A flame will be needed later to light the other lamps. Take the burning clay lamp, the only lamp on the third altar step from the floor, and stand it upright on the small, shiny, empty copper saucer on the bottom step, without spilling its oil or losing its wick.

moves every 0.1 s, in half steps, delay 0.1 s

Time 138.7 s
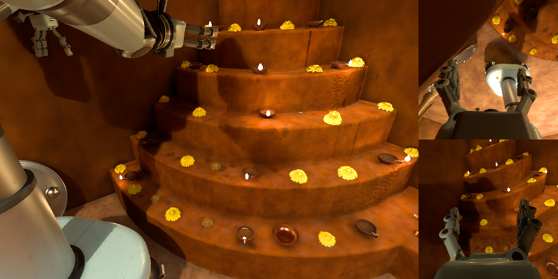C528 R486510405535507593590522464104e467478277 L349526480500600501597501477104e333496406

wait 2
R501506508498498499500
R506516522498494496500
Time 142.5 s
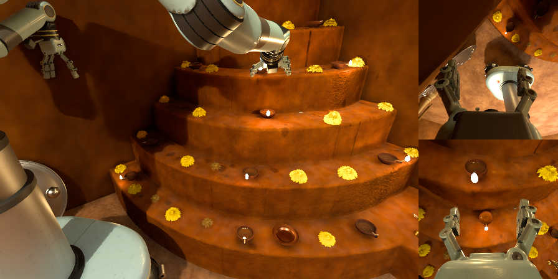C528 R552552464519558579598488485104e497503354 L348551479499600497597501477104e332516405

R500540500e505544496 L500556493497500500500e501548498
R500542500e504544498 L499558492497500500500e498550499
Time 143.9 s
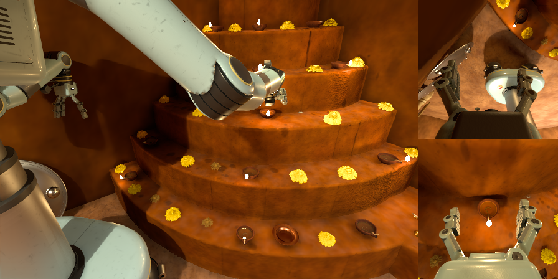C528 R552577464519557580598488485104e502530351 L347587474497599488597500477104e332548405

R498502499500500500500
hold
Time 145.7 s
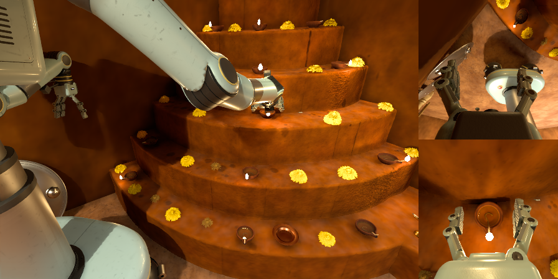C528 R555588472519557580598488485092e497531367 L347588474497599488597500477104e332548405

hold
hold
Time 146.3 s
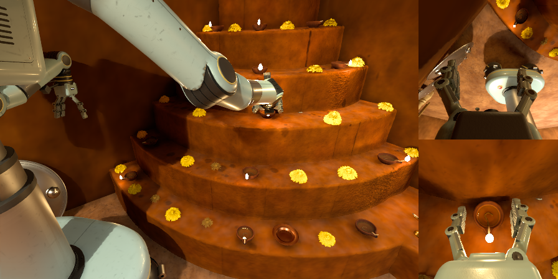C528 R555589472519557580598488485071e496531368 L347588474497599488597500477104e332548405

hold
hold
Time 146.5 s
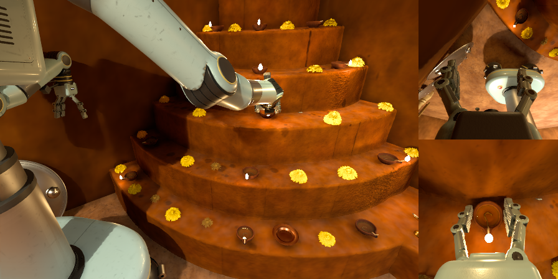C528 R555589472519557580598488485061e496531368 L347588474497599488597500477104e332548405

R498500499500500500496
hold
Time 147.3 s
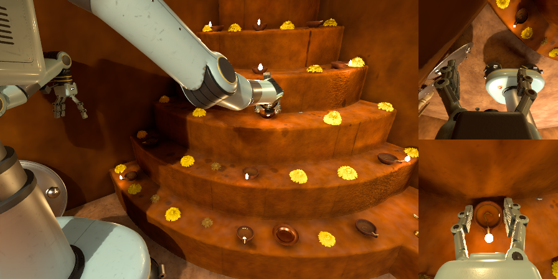C528 R555589472519557580598488485061e496531367 L347588474497599488597500477104e332548405

R501466486501496498500
R501460473500492500500
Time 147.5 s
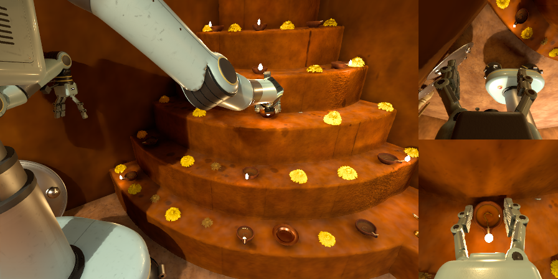C528 R555587471519557580598488485061e498531364 L347588474497599487597500477104e332548405

R499462454500486500500
R499470442502482501500
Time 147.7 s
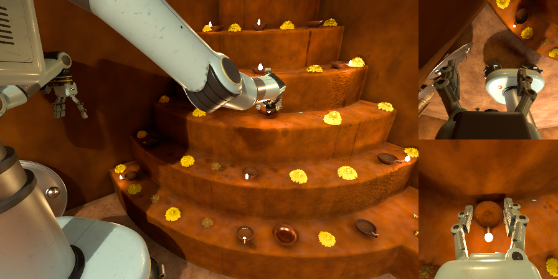C528 R555583468517557580599487488061e500530358 L347588474497599487597500477104e332548405

R499482429502478501500
R500490420500476500500
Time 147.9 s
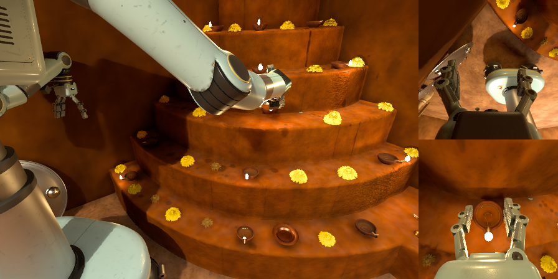C528 R555580461511557581599487495061e504528350 L347588474497599487597500477104e332548405

R500500414500478500500
R500508410502480501500
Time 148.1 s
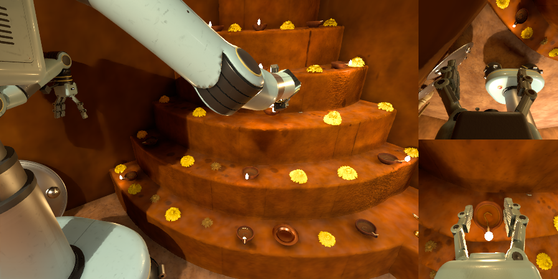C528 R555579453505557582599487503061e507524342 L347588474497599487597500477104e332548405

R501516406502484501500
R502522401500488500500
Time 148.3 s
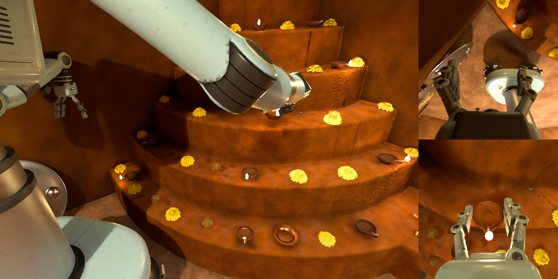C528 R555581443499557582599487510061e509521335 L347588474497599487597500477104e332548405

R502528401
R504534402500496500500
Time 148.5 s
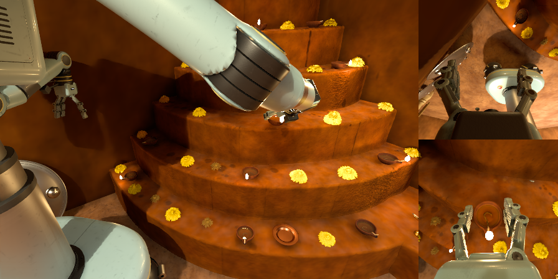C528 R555583433497557582598487513061e511517329 L347588474497599487597500477104e332548405

R505538404500500500500
R504542405500504500500
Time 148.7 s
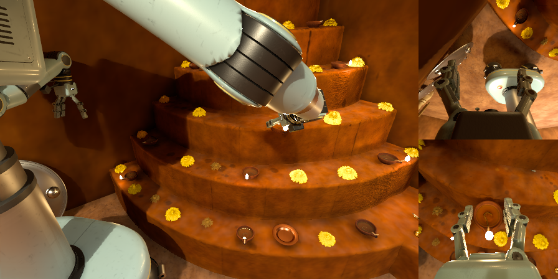C528 R555587423496557582598487514061e511515324 L347588474497599487597500477104e332548405

R504544405500508500500
R504548408500512500500
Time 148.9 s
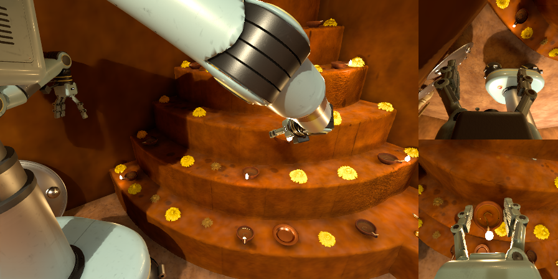C528 R555591413498557582598487512061e510513319 L347588474497599487597500477104e332548405

R505552411500516500500
R504558415500518500500
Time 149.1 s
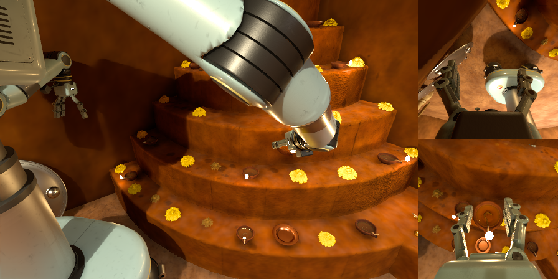C528 R556596404501557582599487507061e508514315 L347588474497599487597500477104e332548405

R503562427500520500500
R503566442500520500500
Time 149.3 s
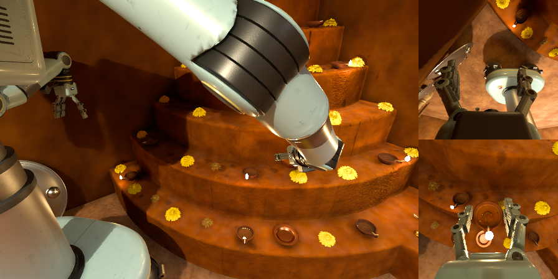C528 R556603395507557582599487501061e505517313 L347588474497599488597500477104e332548405

R503564462499520502500
R502560481499518502500
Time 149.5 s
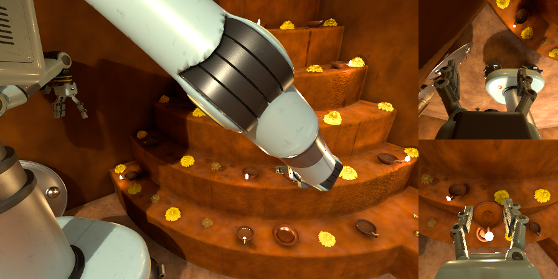C528 R557610389513556582599487493061e501522314 L347588474497599488597500477104e332548405

R502546494498514499500
R500532500498508499500
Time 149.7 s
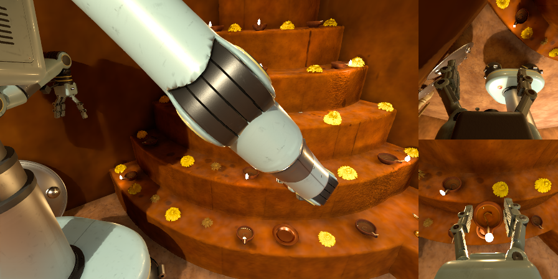C528 R557616388517557581598488487061e498526317 L347588474497599488597500477104e332548405

R502516501
hold
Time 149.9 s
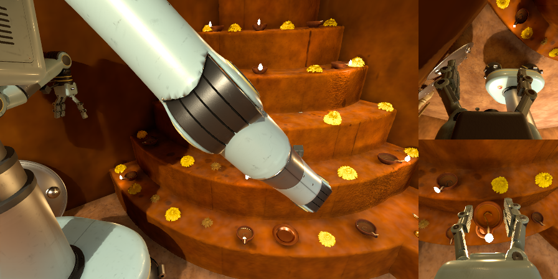C528 R557618388519557580598487485061e497528319 L347588474497599488597500477104e332548405

hold
hold
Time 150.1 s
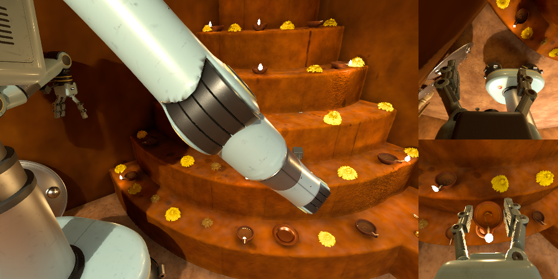C528 R557619388519557580598487485061e497528319 L347588474497599488597500477104e332548405

hold
hold
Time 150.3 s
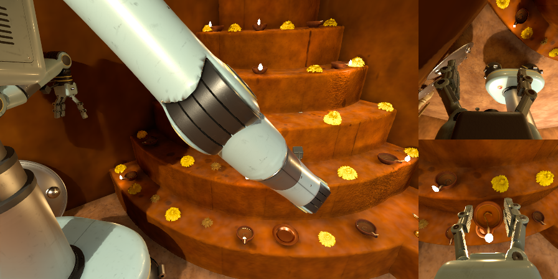C528 R557619388519557580598487485061e497528319 L347588474497599488597500477104e332548405

hold
hold
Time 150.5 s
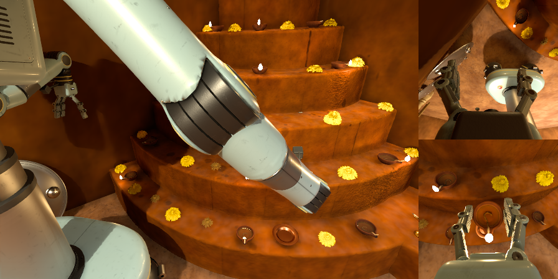C528 R557619388519557580598487485061e497528319 L347588474497599488597500477104e332548405

R498502499 L501504498
R498512499e498512499 L500514497e501514498
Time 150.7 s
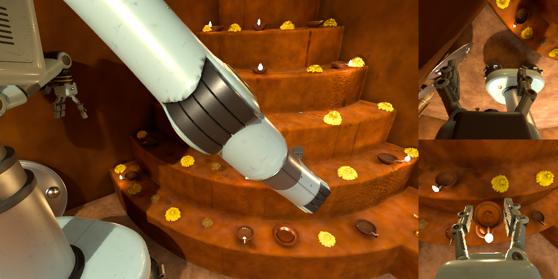C528 R557619388519557580598487485061e497528319 L347588474497599488597500477104e332548404

R498526499e501524498 L500528497e500530500
R500538497e502534497 L498544499e500546500
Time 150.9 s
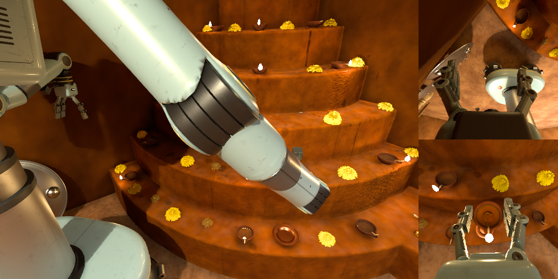C528 R557621388519557580598487485061e497531319 L347590473497599487597500477104e332551404

R500546497e502542504 L498560493497500500500e498550499
R500556497500500500500e498550513 L495580486493500502500e499552494
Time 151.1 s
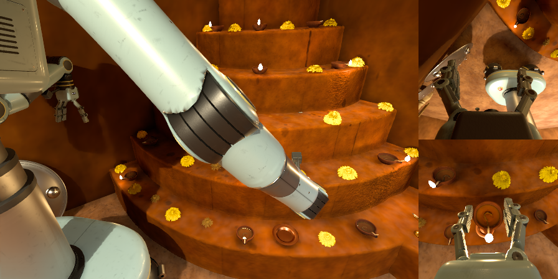C528 R557625388519557580598488485061e497535319 L347595473497599487597500477104e332556404

R500556497e498550513 L495582484492500501500e499552494
R501548498e501544506 L496572485493500502500e499552494
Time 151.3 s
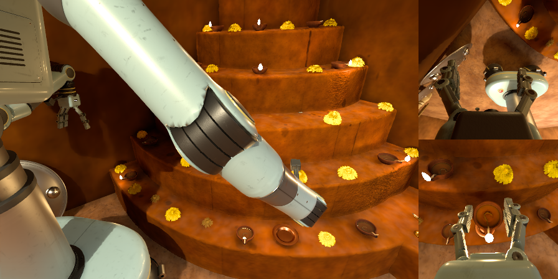C528 R557632387519557580598488485061e497541321 L347604471496599484597501477104e332562403

R500544500e503540502 L496568485493500502500e499552494
R500544500e503540502 L498568483493500502500e499552494
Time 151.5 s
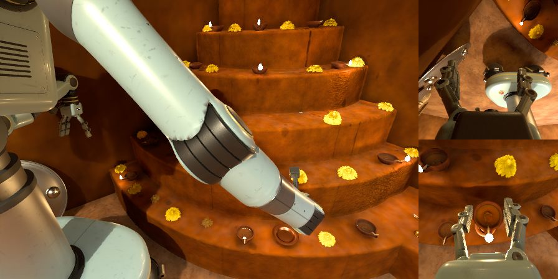C528 R557636387519557580598488485061e497545322 L346612470495598482597501477104e332567403

R498546499e503540502 L496568482494500501500e498552493
R500542500e503538502 L496564482494500501500e498552493
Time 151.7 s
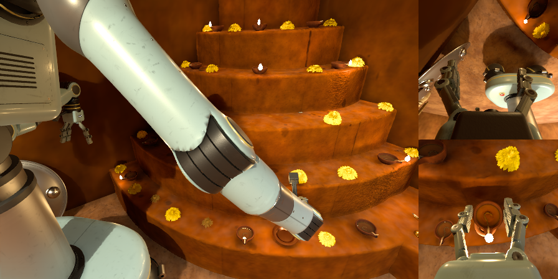C528 R557641387519558580598488485061e498549322 L346619468494598479597501477104e332573402

R500542500e504538501 L496564482493500502500e498550496
R500544500e503540502 L496568482492500501500e498550496
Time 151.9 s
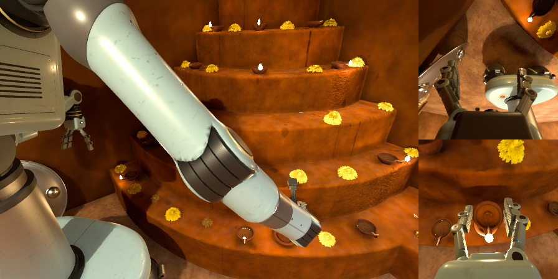C528 R557646387519558580598488485061e498554322 L346626466494597477597501477104e332578402

R500544500500500500500e504540505 L494570481492500501500e496550495
R502542501e504538505 L493566480493500502500e498550493
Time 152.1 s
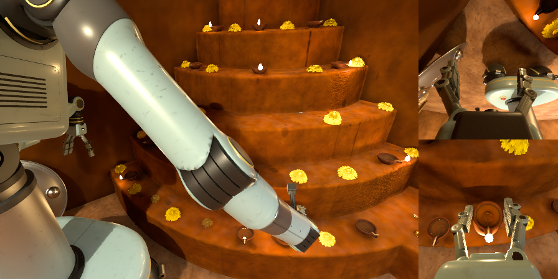C528 R557651387519558579598488485061e498558323 L345633464493596474597500477104e331583401

R502540501e505538504 L496564479493500502500e499550492
R500542500e503538502 L496564479492500501500e499550492
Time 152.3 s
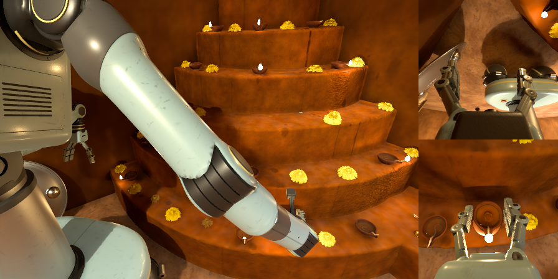C528 R557655387519558579598488485061e499562323 L345640462493596472597501477104e331589400

R500536503e506534499 L494558481493500502500e498550493
R500526503e508526493 L496544485494500501500e498546493
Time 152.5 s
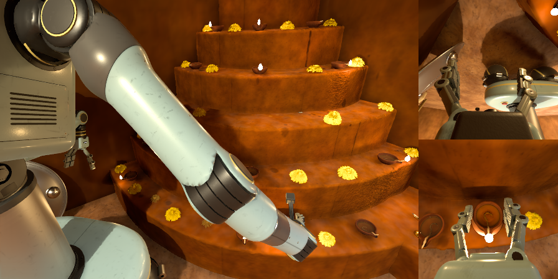C528 R557660387519558579598488485061e499566323 L344647460492595469597500477104e331594400

R500514503503500500500e506514495 L498526489e498530496
R500502503 Le498510499
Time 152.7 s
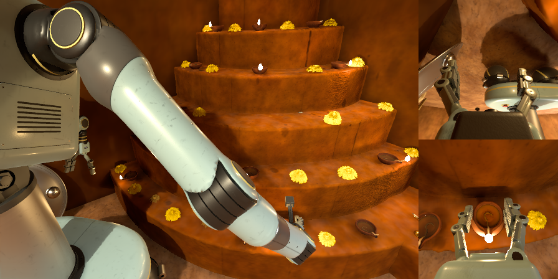C528 R557662388519558579598488485061e500567323 L344651458492594467597500477104e331598399

L500500500
hold
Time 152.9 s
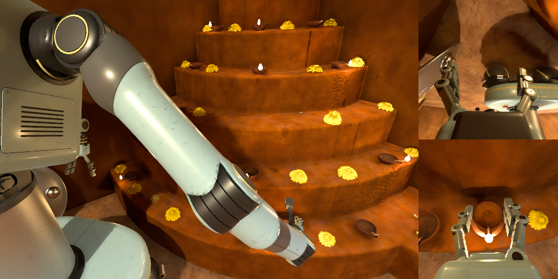C528 R557662388519556580598488485061e500568323 L344652458492594467597500477104e331598399

hold
hold
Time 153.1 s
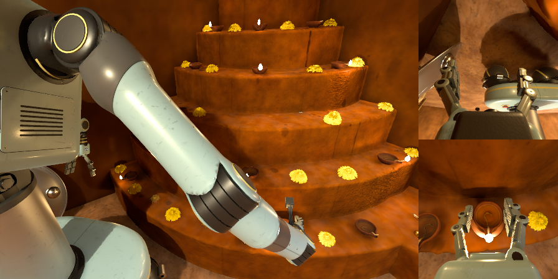C528 R557662388519557580598488485061e500568323 L344652458492594467597500477104e331598399

hold
hold
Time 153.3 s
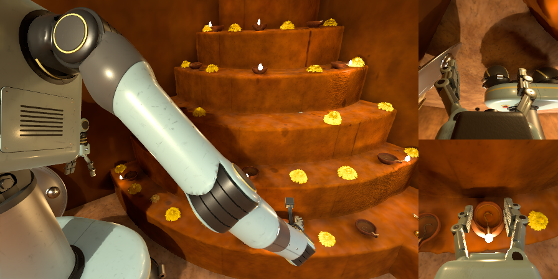C528 R557662388519557580598488485061e500568323 L344652458492594467597500477104e331598399

hold
hold
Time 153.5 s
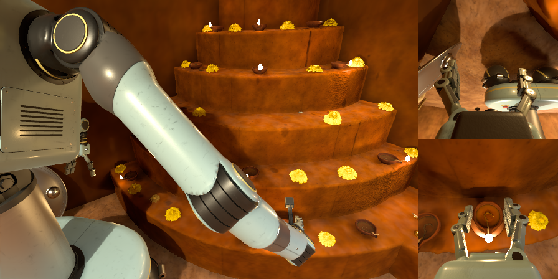C528 R557662388519557580598488485061e500568323 L344652458492594467597500477104e331598399

hold
hold
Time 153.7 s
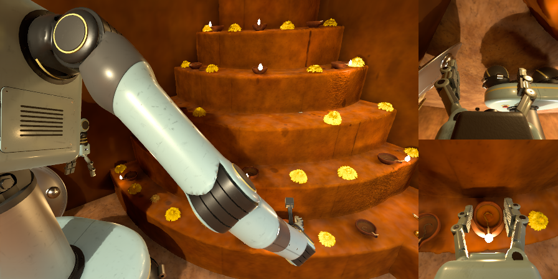C528 R557662388519557580598488485061e500568323 L344652458492594467597500477104e331598399

R500502500
R501506498
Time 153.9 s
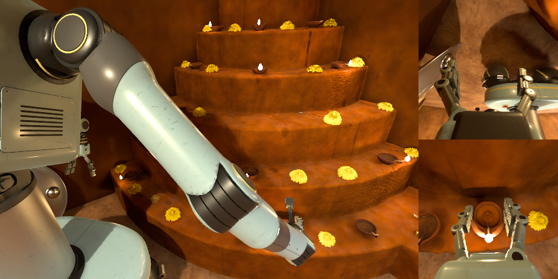C528 R557662388519557580598488485061e500568323 L344652458492594467597500477104e331598399

R501508498
R501510496
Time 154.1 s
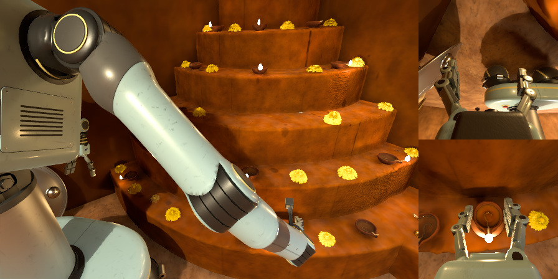C528 R557663388519557580598488485061e500569324 L344652458492594467597500477104e331598399

R501510498
R501510498497500500500
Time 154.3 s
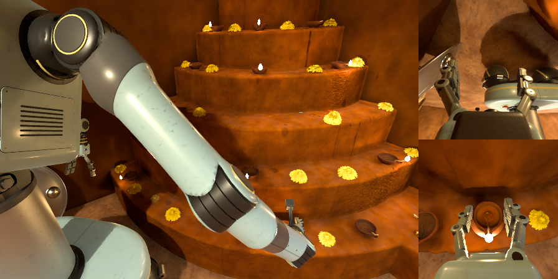C528 R557664388519557580598488485061e499570325 L344652458492594467597500477104e331598399

R501508498
R501510498
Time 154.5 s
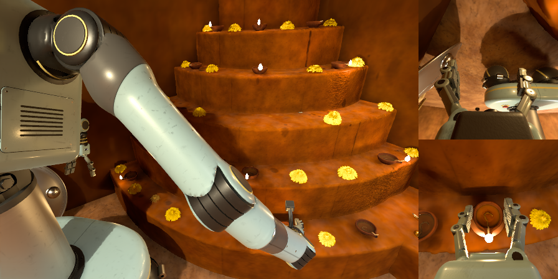C528 R557665388519557580598488485061e499571326 L344652458492594467597500477104e331598399

R501510498
R500510500
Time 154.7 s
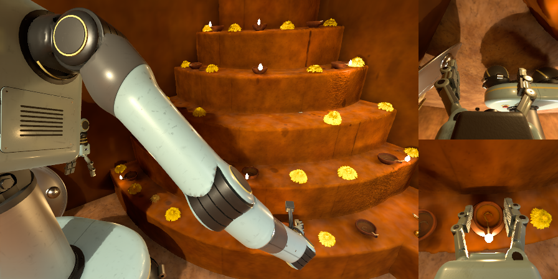C528 R558666388519558579598488485061e499572328 L344652458492594467597500477104e331598399

R500510500
R498510499
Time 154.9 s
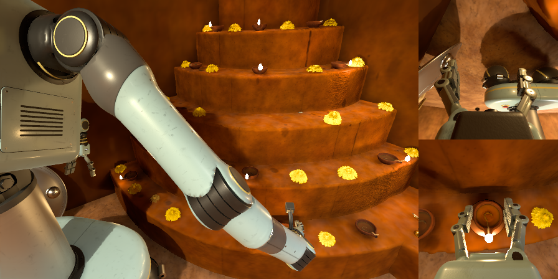C528 R558667388519557580598488485061e498573329 L344652458492594467597500477104e331598399

R500498500
hold
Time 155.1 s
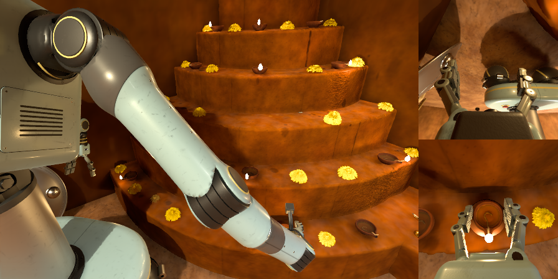C528 R558667388519557580598487485061e498573329 L344652458492594467597500477104e331598399

hold
hold
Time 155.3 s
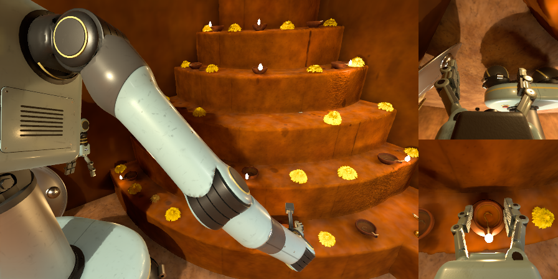C528 R558667388519558579598488485061e498573329 L344652458492594467597500477104e331598399

hold
hold
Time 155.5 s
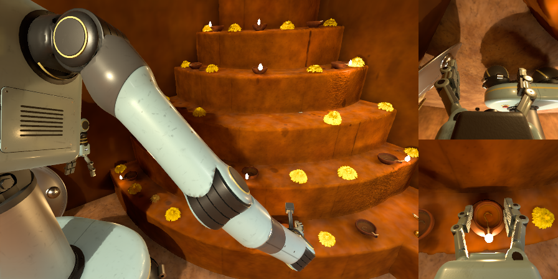C528 R558667388519558579598488485061e498573329 L344652458492594467597500477104e331598399

R498500499
R498502499500500500522
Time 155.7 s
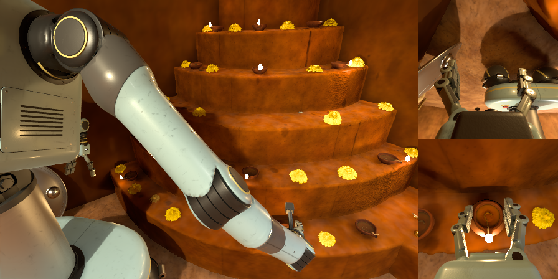C528 R558667388519558579598488485061e498573329 L344652458492594467597500477104e331598399

hold
hold
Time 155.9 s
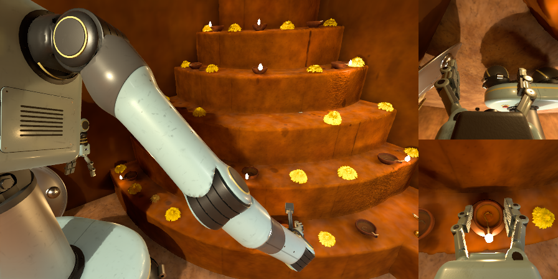C528 R558668388519558579598488485068e498573329 L344652458492594467597500477104e331598399

hold
R501496498
